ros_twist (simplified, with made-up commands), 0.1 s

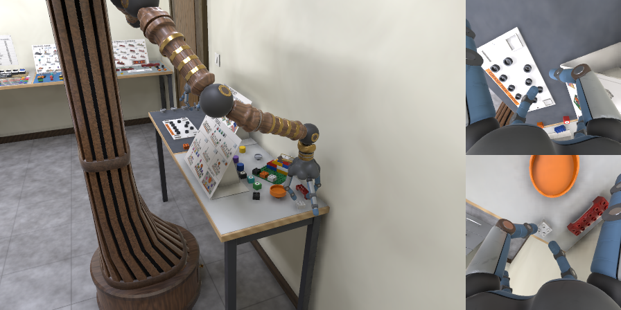R 616 -537 58, 0 0 -100, 98 -20 0, 40, tips 0 -30 178, 146 0 158, 0 30 179, -146 0 157. L 484 551 119, 0 0 -100, 92 38 0, 40, tips 0 30 179, 146 0 157, 0 -30 178, -146 0 157. Base. Camera -114 -1546 864, 34 82 -45, 92 -38 0

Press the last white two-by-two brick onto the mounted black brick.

right_twist: {linear: {x: 0.000, y: 0.000, z: 0.000}, angular: {x: 0.00, y: 0.00, z: 0.00}}
right_gripper: {position: 0.040}
right_thumb: {thumb_x: 0.000, thumb_y: 0.000, thumb_z: 0.000}
right_index: {index_x: 0.000, index_y: 0.000, index_z: 0.000}
right_middle: {middle_x: 0.000, middle_y: 0.000, middle_z: 0.000}
right_ring: {ring_x: 0.000, ring_y: 0.000, ring_z: 0.000}
left_twist: {linear: {x: 0.000, y: 0.000, z: 0.000}, angular: {x: 0.00, y: 0.00, z: 0.00}}
left_gripper: {position: 0.041}
left_thumb: {thumb_x: 0.000, thumb_y: 0.000, thumb_z: 0.000}
left_index: {index_x: 0.000, index_y: 0.000, index_z: 0.000}
left_middle: {middle_x: 0.000, middle_y: 0.000, middle_z: 0.000}
left_ring: {ring_x: 0.000, ring_y: 0.000, ring_z: 0.000}
cmd_vel: {linear: {x: 0.000, y: 0.000}, angular: {z: 0.00}}
